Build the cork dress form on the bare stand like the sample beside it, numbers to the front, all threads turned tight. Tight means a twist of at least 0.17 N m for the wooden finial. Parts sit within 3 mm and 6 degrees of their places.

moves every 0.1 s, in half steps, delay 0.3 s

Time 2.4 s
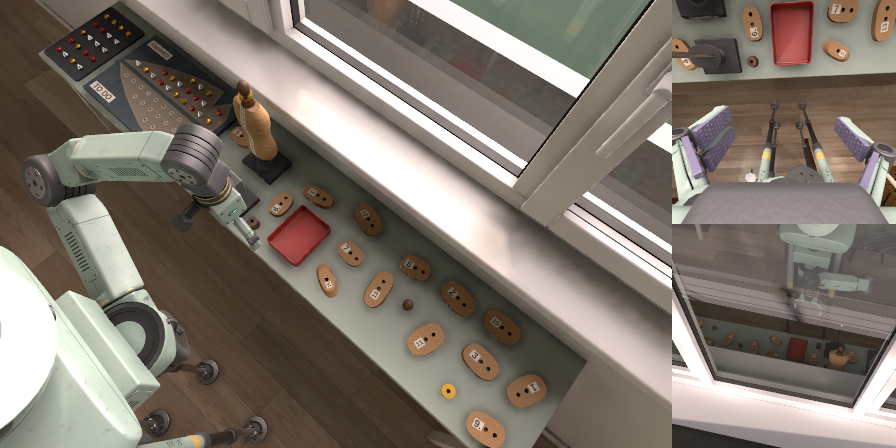C566 R444686332500600500571500429120e365667348

hold
R500494500
R500482500e500482500
R500464500e500464500
R500452500e500454500
R500450500e502454500
R500452500e502454500
R500462500e500458500
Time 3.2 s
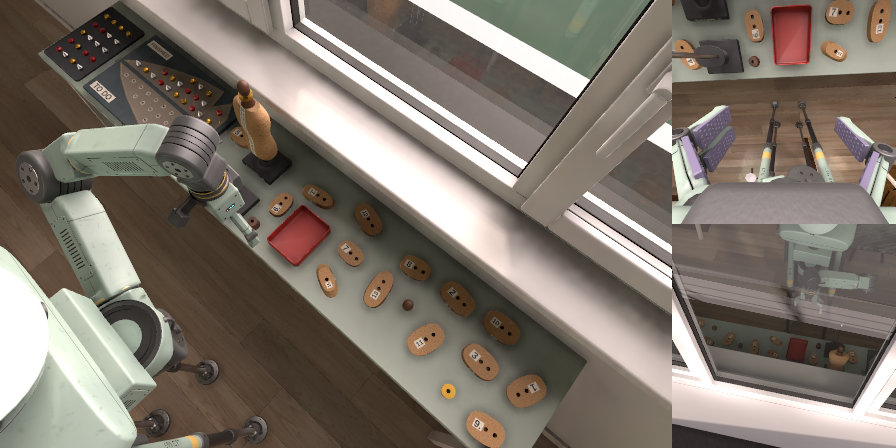C566 R444679332500600499571500429120e365660347

R500474500e496468502
hold
hold
hold
hold
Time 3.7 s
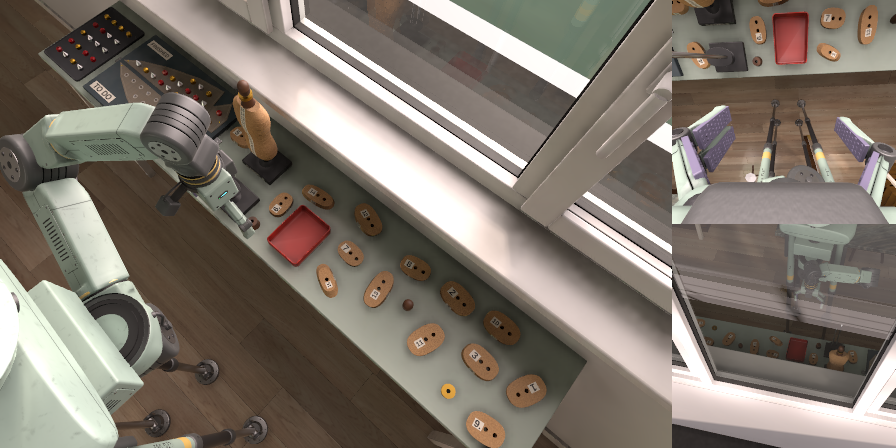C566 R444670332500600500571500429120e365651348

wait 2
R502500498
R504502496498498498500
R506502494496494498500
R511504491496492496500
R515504487494490494500
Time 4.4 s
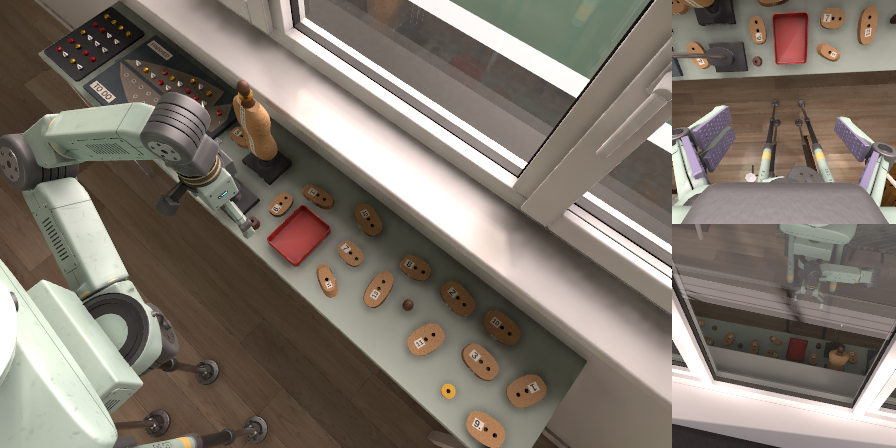C566 R444670332500600499571499430120e365651348

R517506483493490493500
R520506482491486493500
R526506476489484491500
R528506472487480491500e504508506
R530506470485478491500
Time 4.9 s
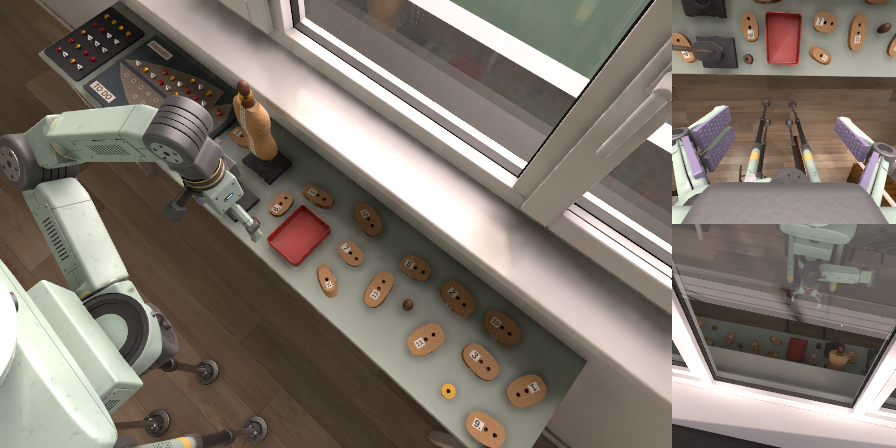C566 R447671329505600495576493435120e365651348

R533506467481476488500
R535504463479474488500
R535502459477472490500e504510506
R538500455473468492500e505512508
R540498451468466493500e503512508
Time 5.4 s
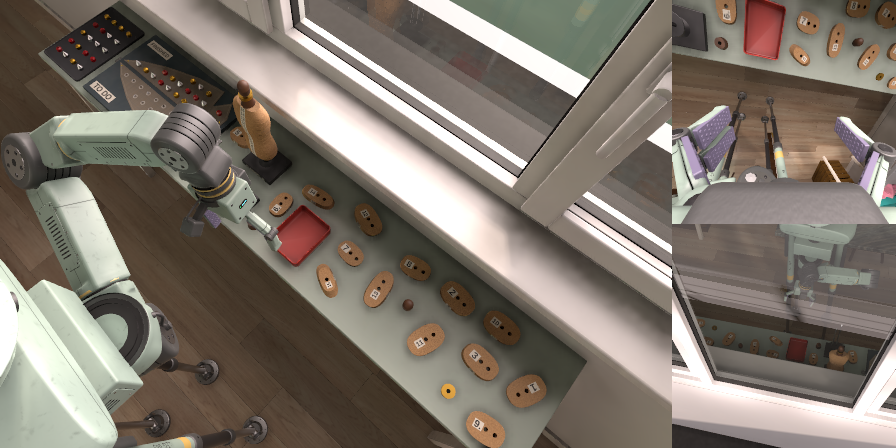C566 R456673320516597482586477455120e366652349

R540494449466466493500e504510506
R540490447462464495500e504512506
R540486447458462499500e504510506
R543482445454460500500e503514508
R543476443452460502500e505514508
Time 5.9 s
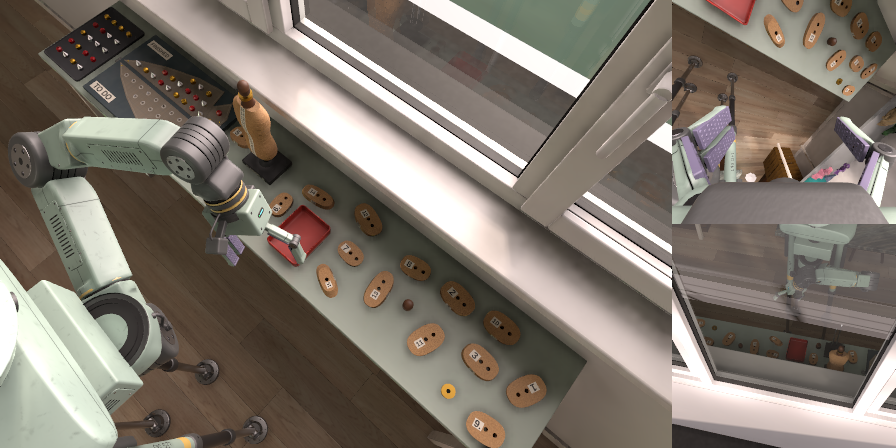C566 R465672308529589466593465487120e367654350

R541472443445458506500e506514506
R541468445441458509500e503516508
R540462449437458513500e505516508
R540458453434460517500e507514509
R538454457430460520500e507518509
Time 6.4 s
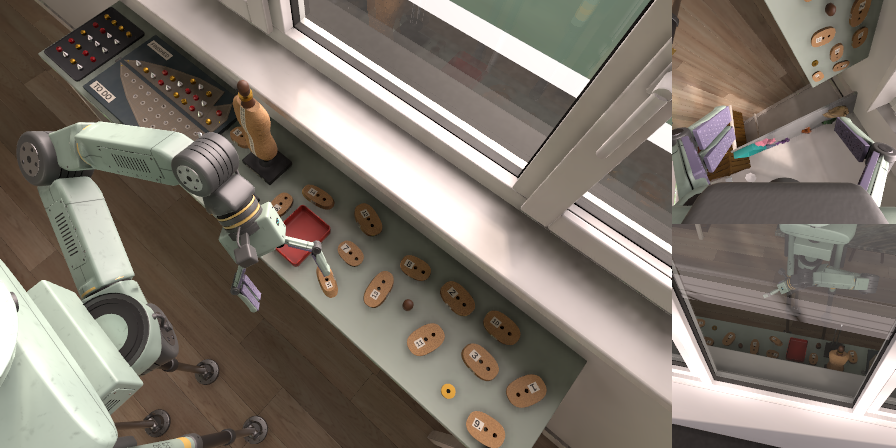C566 R476667294544571445589473536120e369656352

R537450461426460524500e509518509
R537448469424464528500e509518511
R538446477417466529500e509516509
R535448487415468531500e507520509
R534448497413470535500e505518508
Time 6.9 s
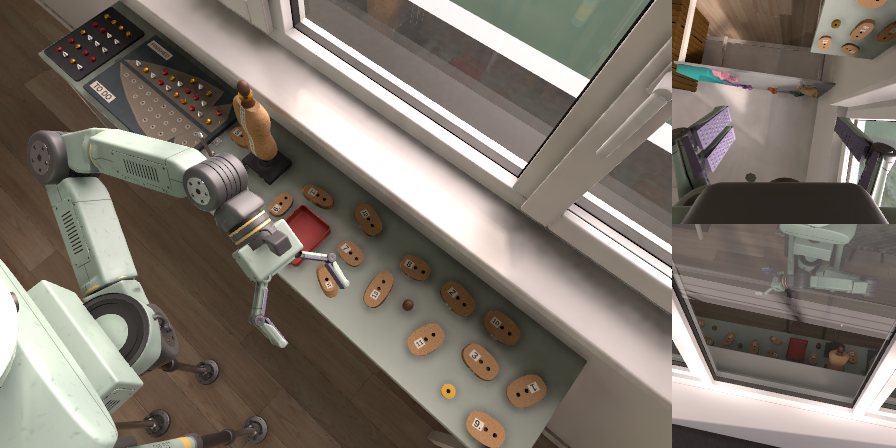C566 R487656281558541430568523569120e371659354

R534450505409474537500e507518509
R533456513407476537500e507520509
R534460521403478538500e509518509
R534466531403482538500e511516509
R533474541401484538500
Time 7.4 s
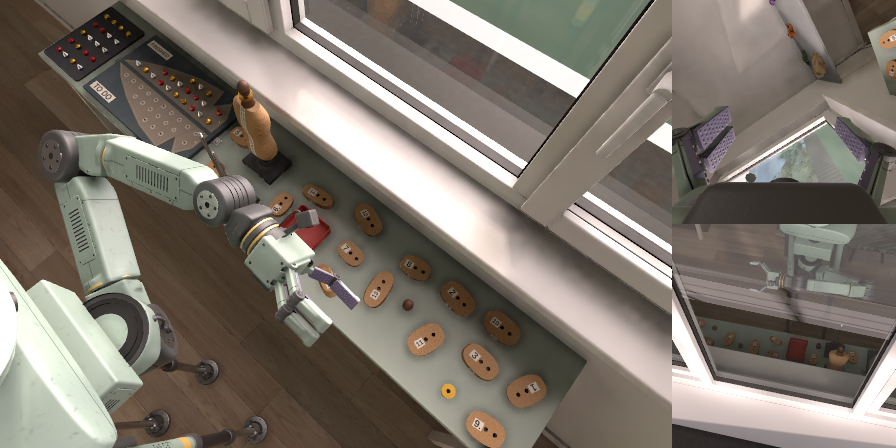C566 R497642278572505430532587539120e373663356

R528482548401486534500
R528494554397486534500e509520509
R529506561395486532500e513514507
R531524559409482529500e521514510
R533544539452480526500e533514513
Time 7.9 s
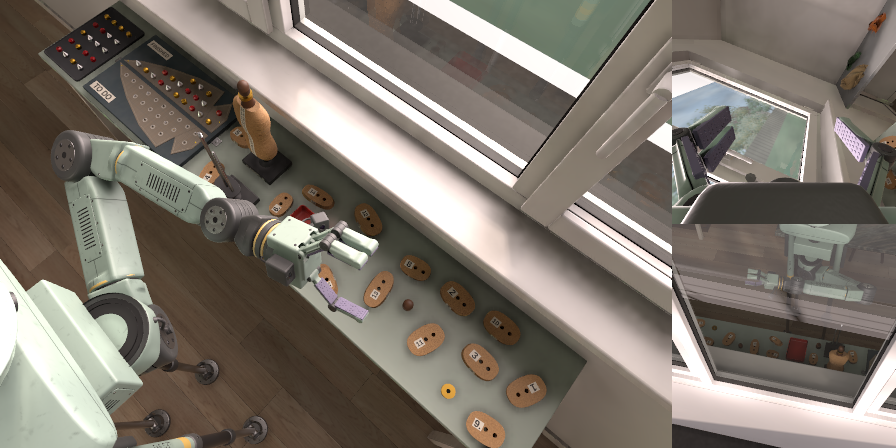C566 R506633289587476456495583445120e377669359

R533558515492484527500e539512513
R528570496514490529500e539510511
R523578486521494534500e539508511
R515584483521498538500e539512509
R507580489519500538500e538516507
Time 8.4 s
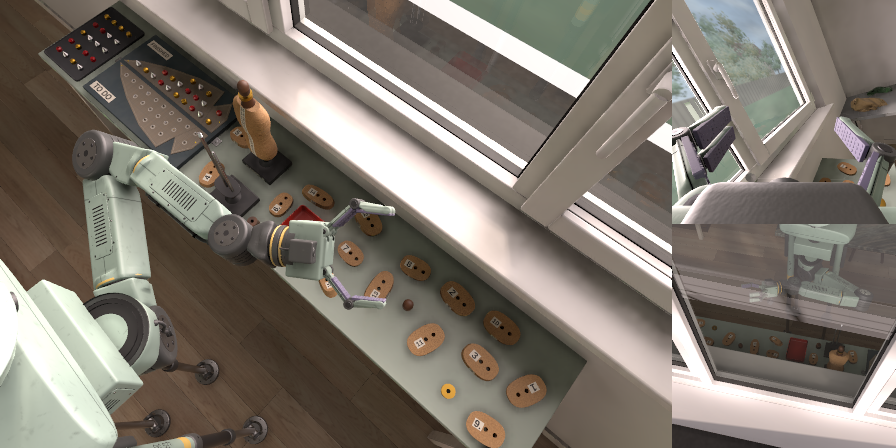C566 R514642299596482481491543410120e383672361

R502548494530500530500e538508507
R503494492547502516500e542486505
R502444494558504503500e544464498
R494402522556500497500e529460494
R473374566540488497500e500472496
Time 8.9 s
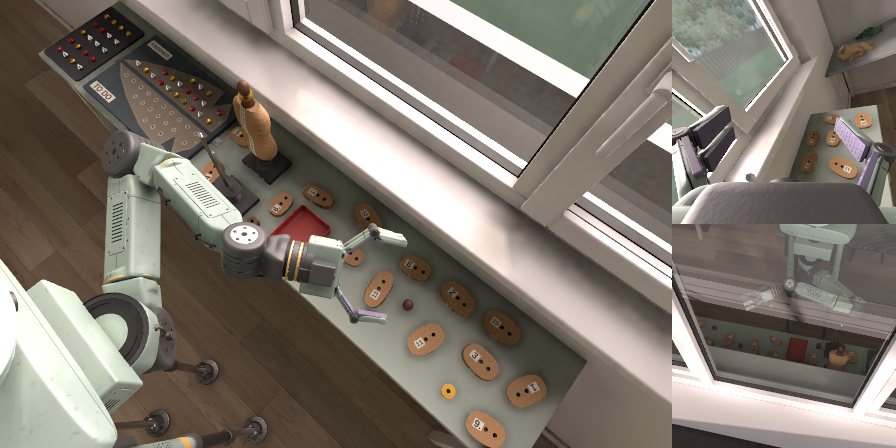C566 R518661296597517484477560423120e396676364

R444364596524482500500e474482496
R428390593501480510500e464478493
R451464558470476526500e483470493
R486536521449472534500e509468493
R508570505445468536500e519468493
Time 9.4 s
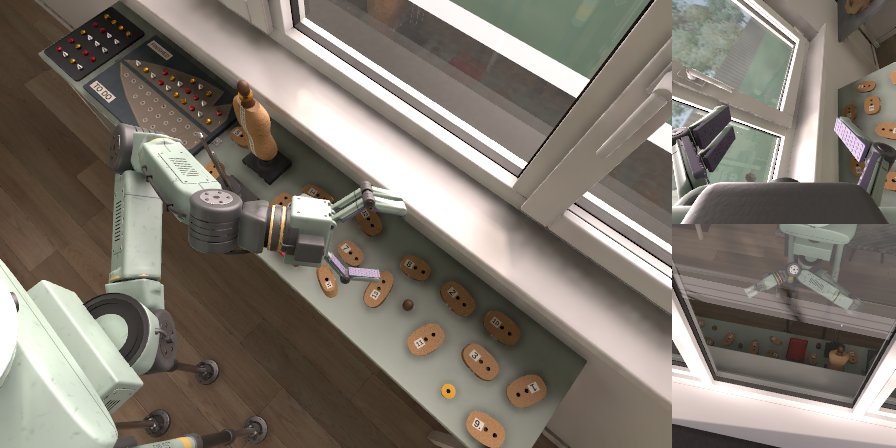C566 R512635307598521496480583448120e397669363

R508570501449466534500e521468494
R500566502451464532500e521472494
R496562502457462531500e519472493
R492556501462462529500e519472491
R488552501466460525500e517474491
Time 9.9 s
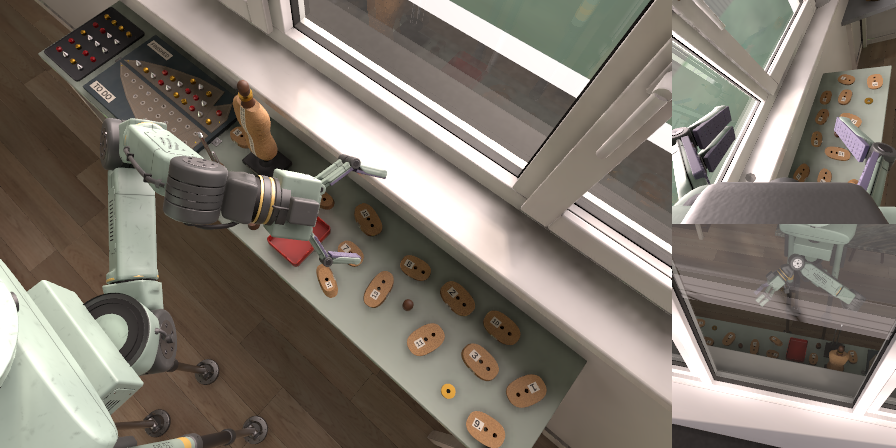C566 R506642314585552506479545413120e399660361

R486546503470460524500e517476491
R484540503474462522500e517476491
R484536503476462520500e515478491
R482532503480462518500e515478491
R482530503482462519500e515480491
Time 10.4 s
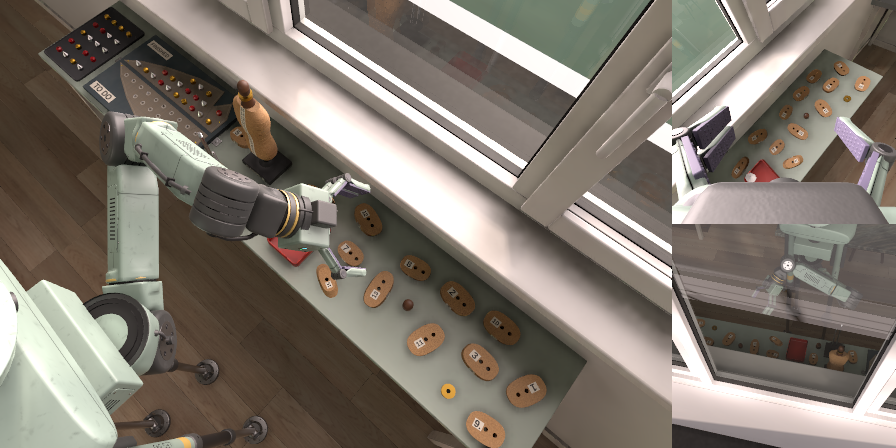C566 R504655315568572512504513401120e402655359

R482526503487466517500e513480491
R482522503489468515500e513484493
R482518503491468511500e511486493
R484516503491470511500e508488495
R484514505493474509500e508490495
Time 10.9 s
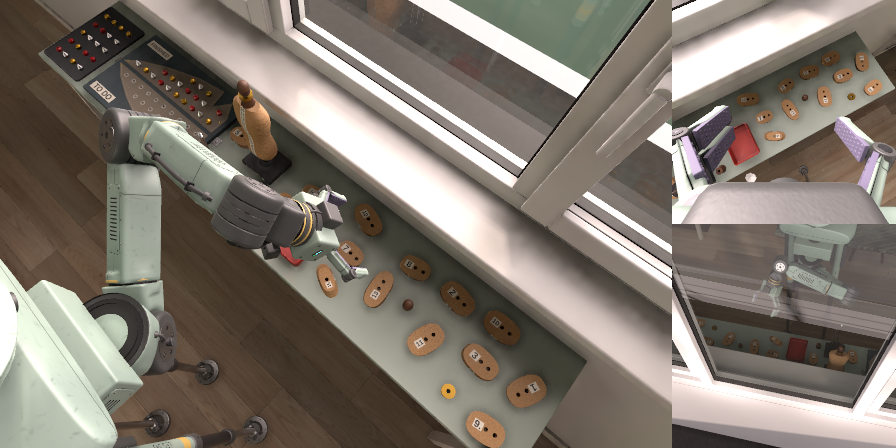C566 R499664315549585518536499407120e406649357

R486512503495478508500e506490494
R488510501497480508500e506490494
R490506501497482508500e506490494
R490506501498484506500e504492496
R492504501498488504500e502494498
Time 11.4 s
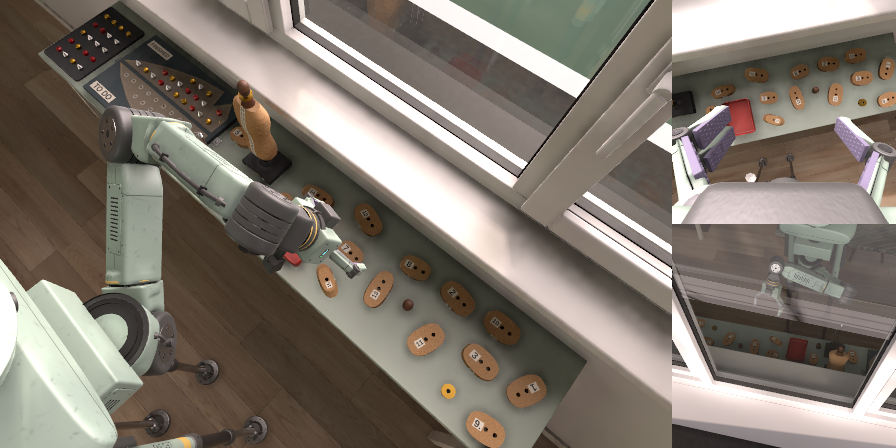C566 R495668316535591523560497420120e408646356

R494502502500492502500e502496498
R496502502500494502500
hold
hold
hold
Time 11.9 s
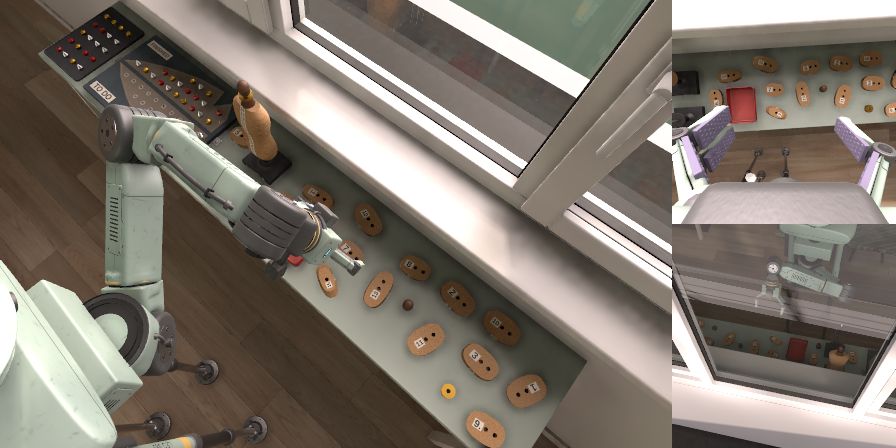C566 R492670317528593526570499429120e410644354

B500498500
B500494500
B501488500
B501483500
B501478500
B501474500
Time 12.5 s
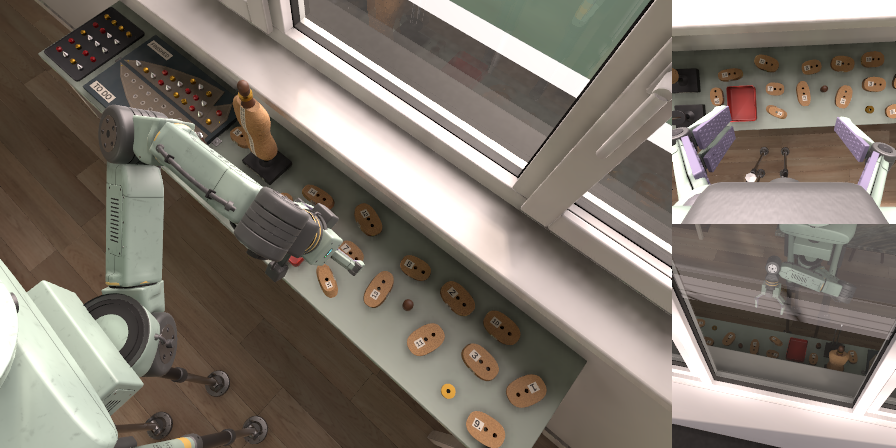C566 R493670316527593526571499429120e410644354

B502470501
B502466501
B502463500
B501461500
B502460500
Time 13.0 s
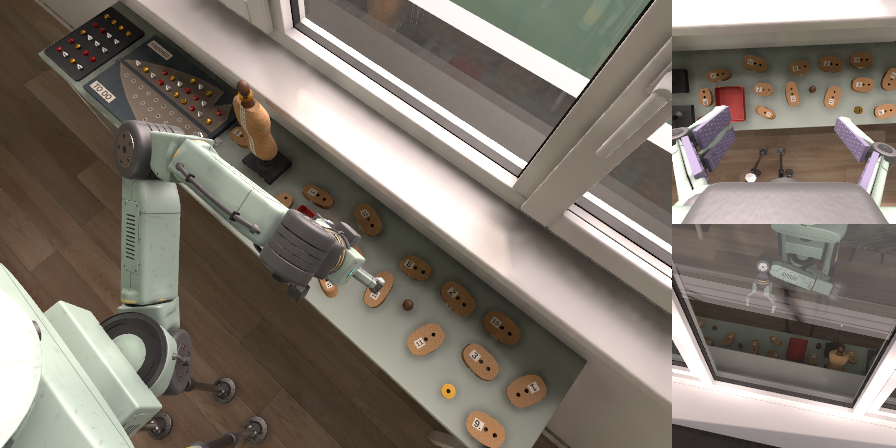C566 R502670308527593526571499429120e420644345

B502458501
B502457501
B502457500
B502458500
B502460501
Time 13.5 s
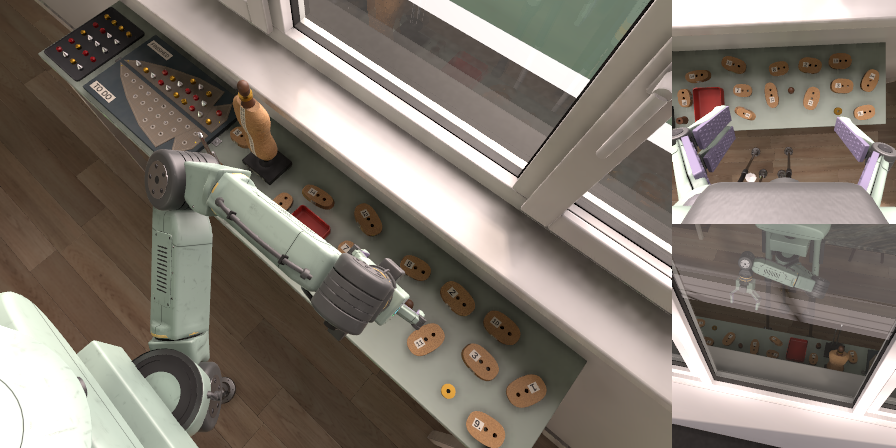C566 R518670294527593526571499430120e435644331

B502461501
B502464500
B502467500
B501470500
B501475500
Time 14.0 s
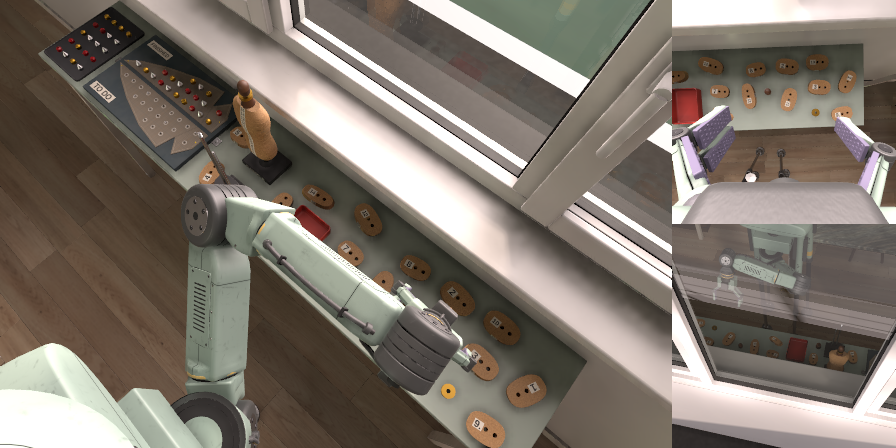C566 R536670278527593526571499430120e454644314

B501480500
B501485500
B501490500
B500495500
hold
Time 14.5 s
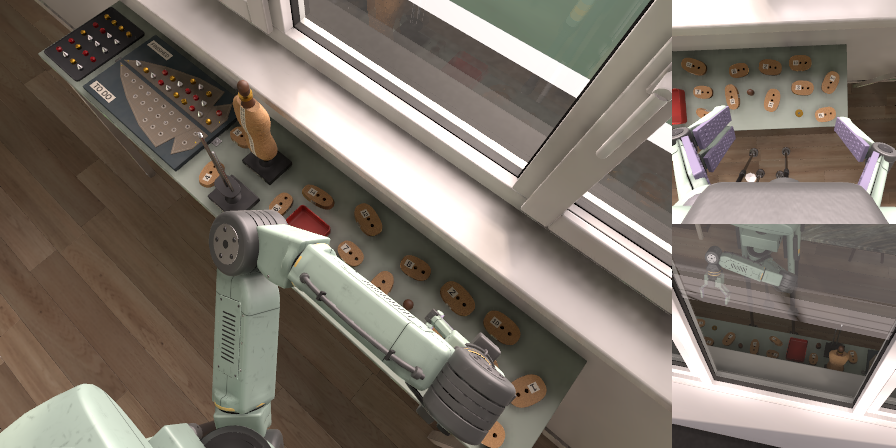C566 R546670268527593526571499430120e464644305

hold
hold
hold
hold
R516522495502504498460
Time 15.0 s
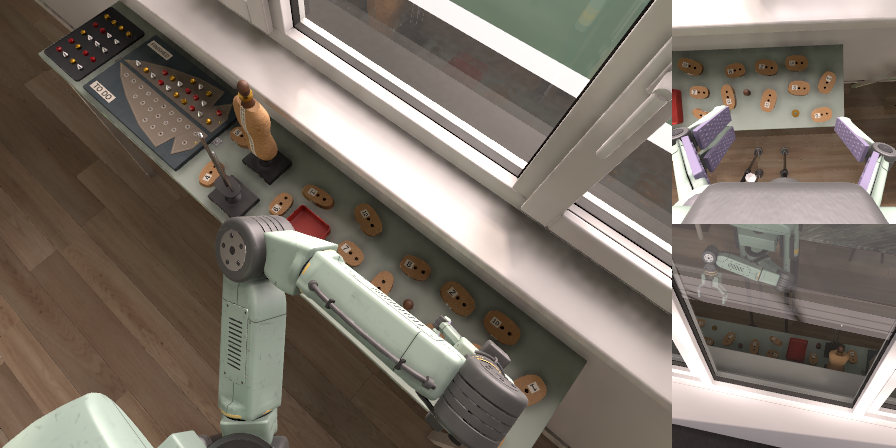C566 R547670267527593526571499430120e465644304

R535548489506510496460
R553572484510514497460
R564584481510516495460
R568592477510518495466e552520502
R570596478511520493500e564544507
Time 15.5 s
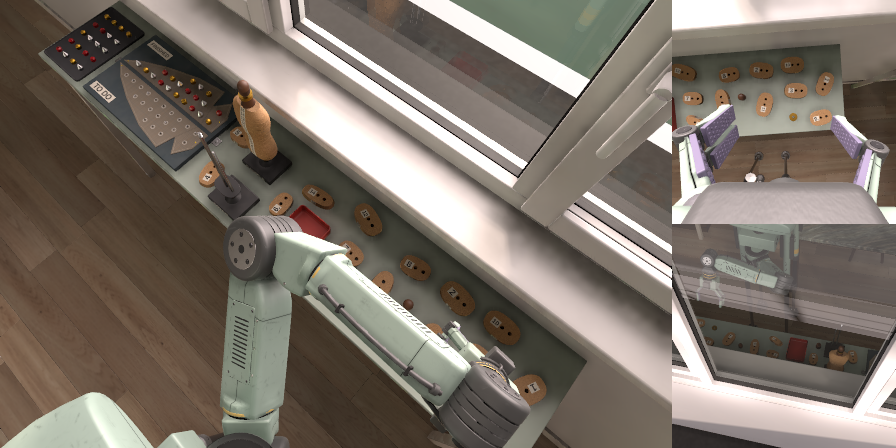C566 R554679265530591528567501426105e470646305

R570594478511520493500e573564510
R570594478511518491500
R570592478511518491500
R568592477511520491500
R568592477511520491500e553542490
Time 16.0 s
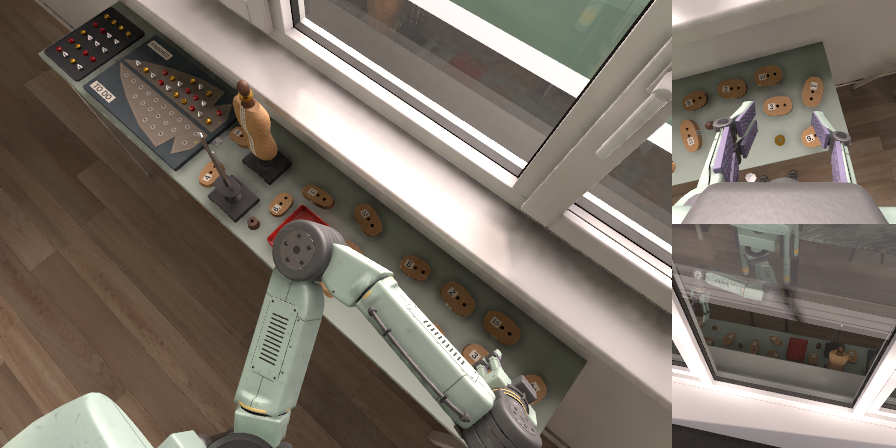C566 R573704259539586532554506416071e487658306

R564586479509518491500e549538488
R551568484507514493500e537532491
R535546489504510494500
R519524493502506496500
R506506498
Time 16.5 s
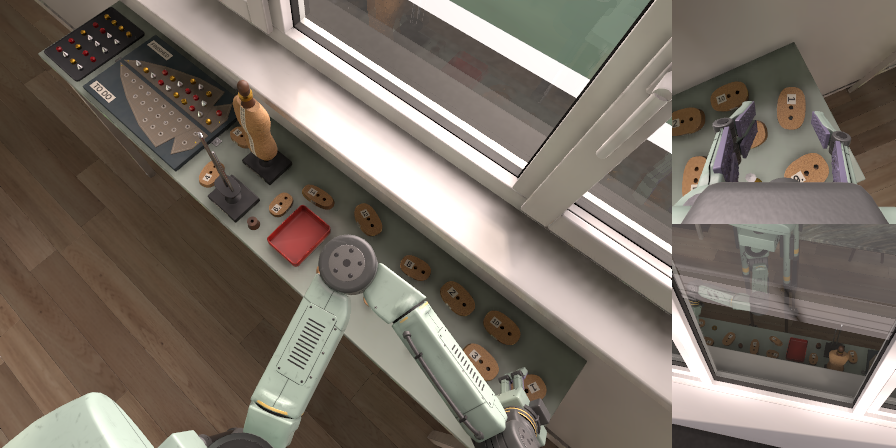C566 R589726254549581532541510409071e499667304

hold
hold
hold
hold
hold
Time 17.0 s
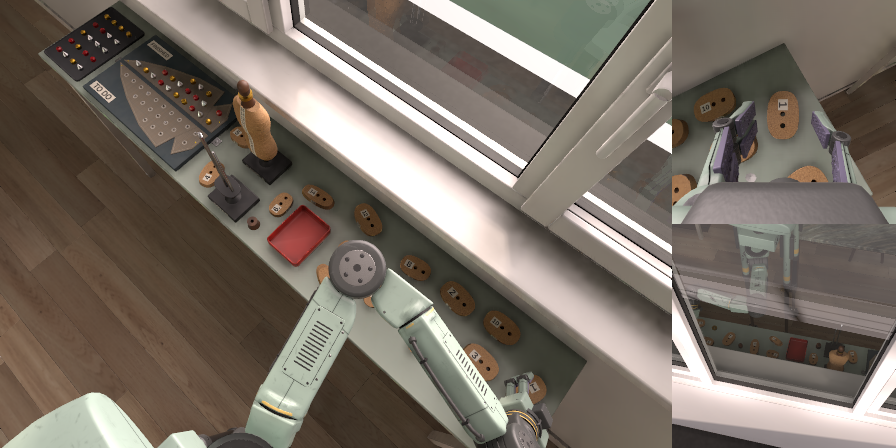C566 R592731253552579531538511408071e503670303

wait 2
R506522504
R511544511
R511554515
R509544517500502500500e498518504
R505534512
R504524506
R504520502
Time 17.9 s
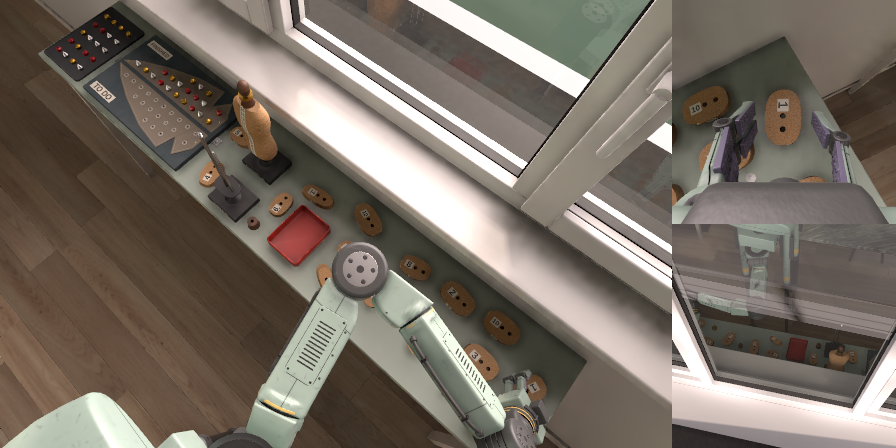C566 R594738255552579531538511408071e504675304

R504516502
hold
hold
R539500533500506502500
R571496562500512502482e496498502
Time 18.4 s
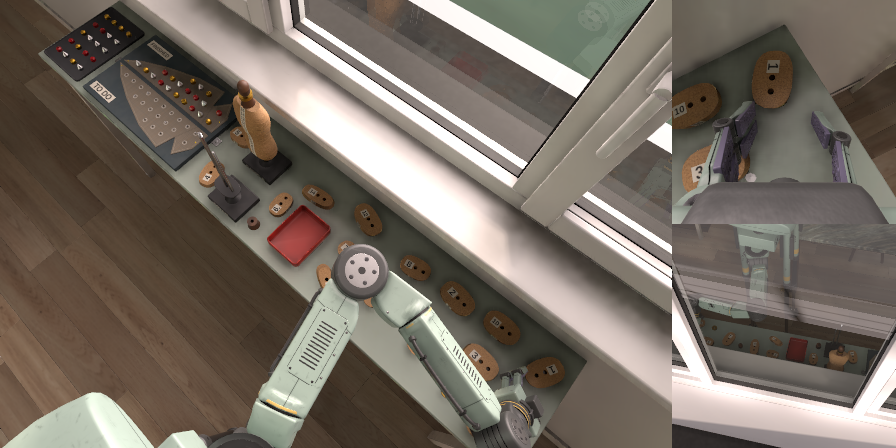C566 R595744257553579531537511408071e503678304

R554496548
hold
R502496500500502498500
hold
hold
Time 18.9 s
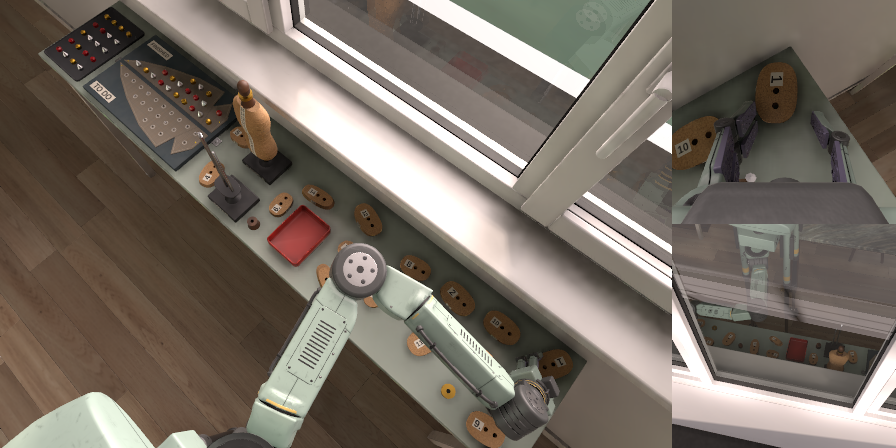C566 R605744265554580528532511406067e503678305

R498496496500498500500
R487480485500492500500
R476462472500488500500
R461452457e507466491
R454454448e503464492
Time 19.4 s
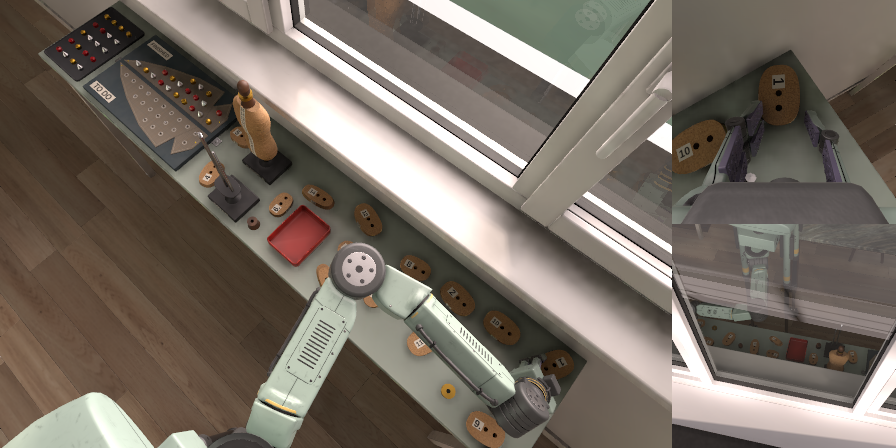C566 R605743265554579527532510406054e503678305

R456462450e505470490
R467470459
R480484476
hold
hold
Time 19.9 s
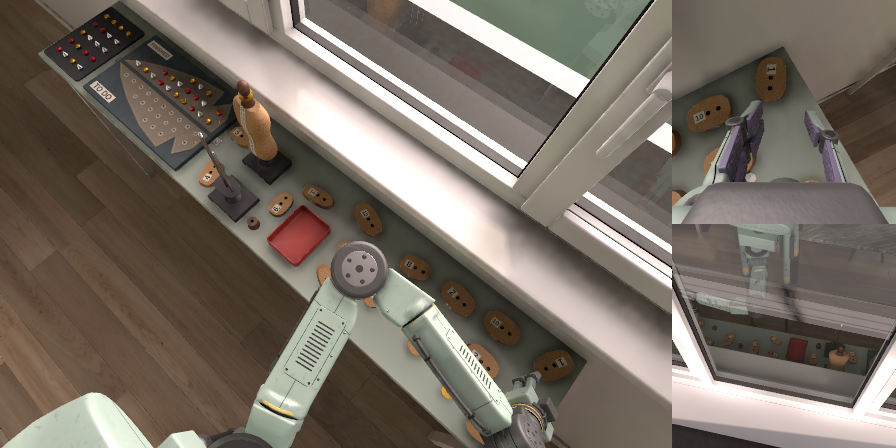C566 R594732253553579530537510408054e504670303

R502502502500498500500
R500500500
R500500500
R504500502500500500518
R521500516500502500500
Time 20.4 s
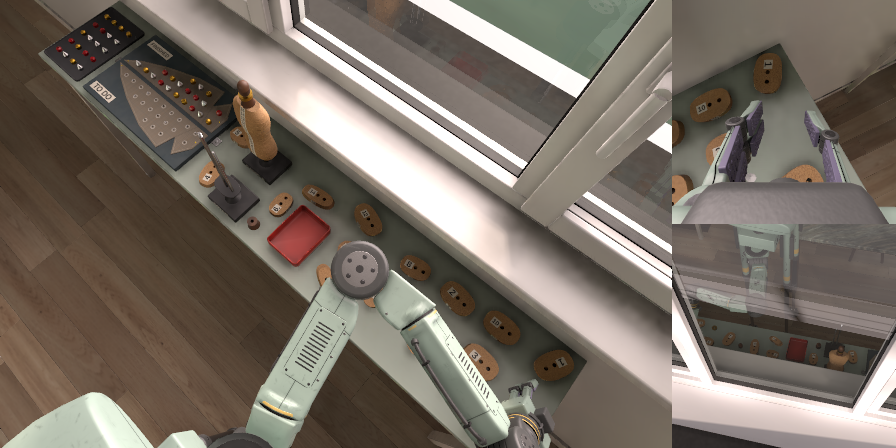C566 R593730251553579531538510408054e504670302

R540502531500504500500
R558502547500504500500e502506500
R568502554500504500500e508508497
R559500545500504500500e508508497
R542500531500504500500e504504498
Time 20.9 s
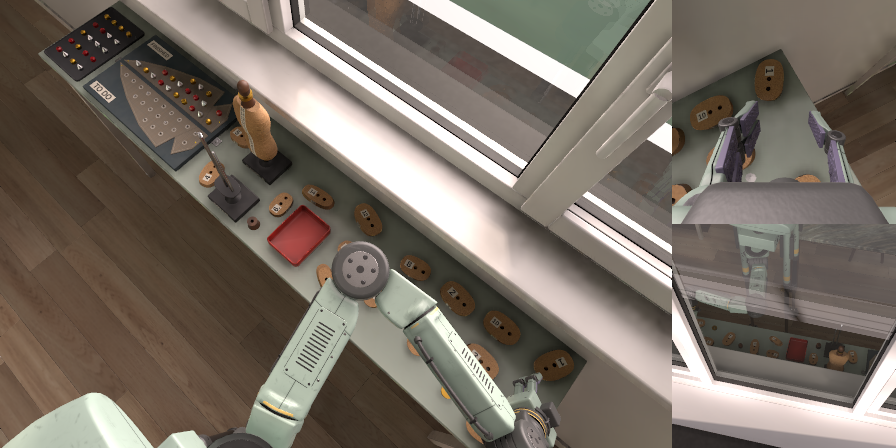C566 R597730254553579530537511408068e504671303

R523498518e504504498
hold
R500500500
hold
R500504502
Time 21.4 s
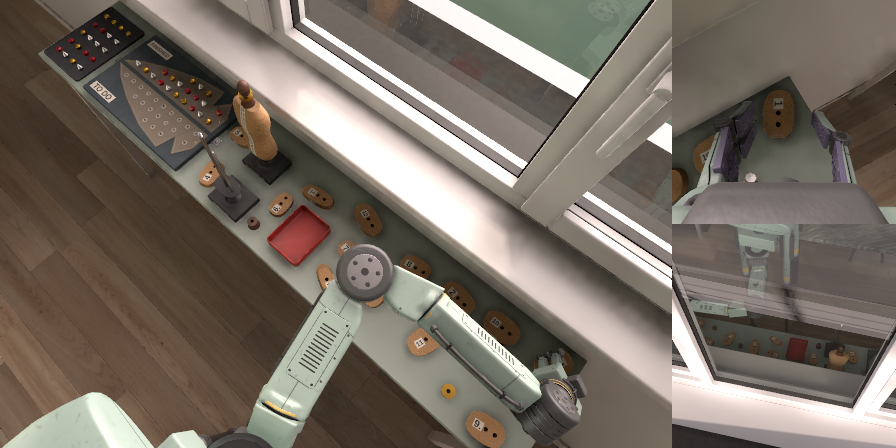C566 R610731265553580528534511406072e506672302

R503520510
R508538521
R510550525
R510550523e502526502
R509540515e500516502
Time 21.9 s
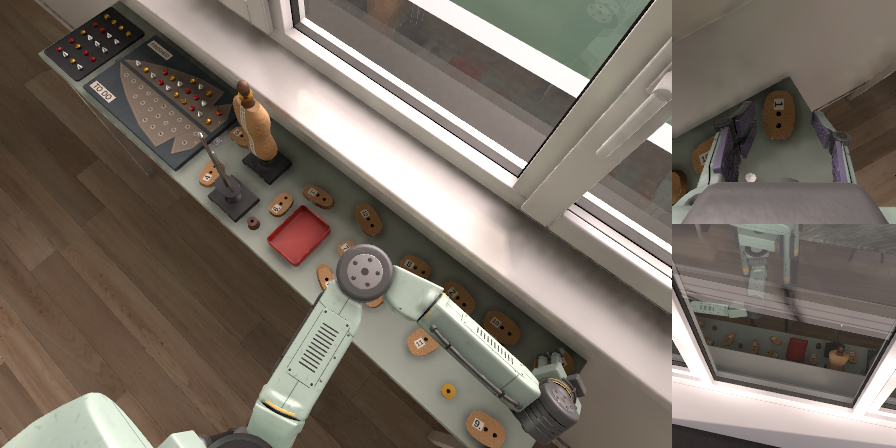C566 R611733266553579529534511407072e506675303

R507524507
R502512502
hold
R500500500
R500500500500500500482
